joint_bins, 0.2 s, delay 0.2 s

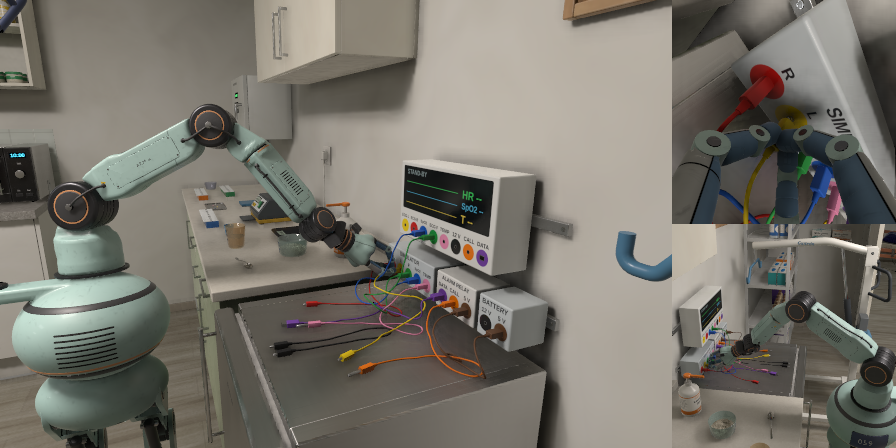R joints 110 57 86 133 25 -80, -236 -747 83, -4 -83 -55, -87 -24 42, 0, tips 0 -11 145, 1 1 141, -8 9 145. Torso joints 281. Base. Camera -1205 -197 483, 90 -36 -24, -37 -93 0

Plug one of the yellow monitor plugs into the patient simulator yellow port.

127 128 128 129 128 128 0 128 128 128 128 128 128 128 128 128 128 128 128 128
